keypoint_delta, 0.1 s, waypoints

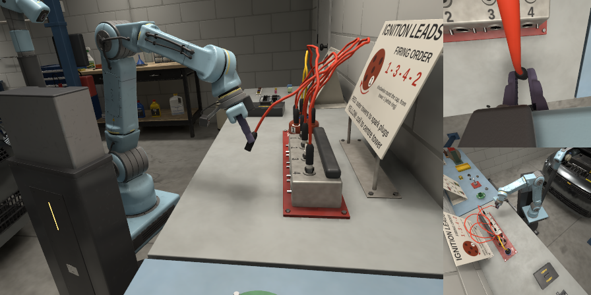R 49 252 701, 36 91 -20, -7 -18 -98, 16. Base. Camera 409, -3 37 93, 100 9 0

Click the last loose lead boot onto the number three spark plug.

R531503522553465479548475509 B501500500
